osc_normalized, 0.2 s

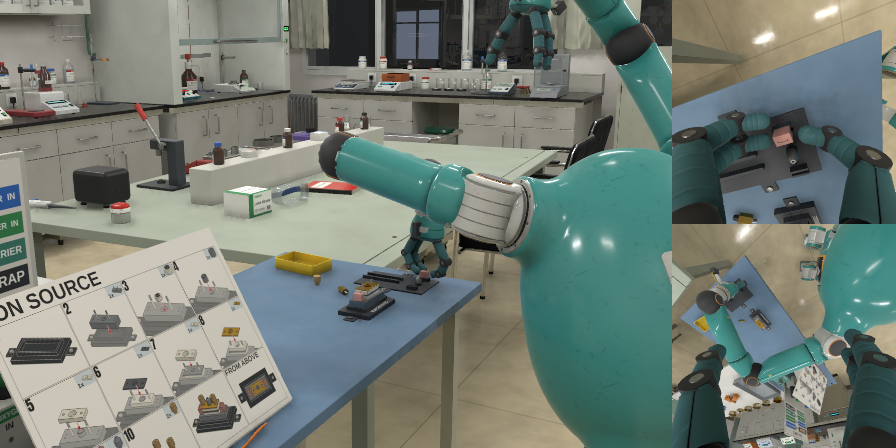R 283 64 507, -3 26 -97, -99 -14 -1, 126, tips 0 -75 146, 12 74 147, -12 74 147. L 506 130 16, 0 0 -100, -95 -30 0, 27, tips 0 23 129, 12 -22 131, -12 -21 130. Base. Camera -1019 911 567, 91 -33 -24, -35 -94 -1

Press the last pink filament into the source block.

[0.000, 0.000, 0.000, 0.000, 0.000, 0.000, -1.00, 0.000, 0.000, 0.000, 0.000, 0.000, 0.000, 0.000, 0.000, 0.000, 0.000, 0.000, 0.000, 0.000, 0.000, 0.000, 0.57, 0.000, 0.000, 0.000, 0.000, 0.000, 0.000, 0.000, 0.000, 0.000, 0.000, 0.000, 0.000]
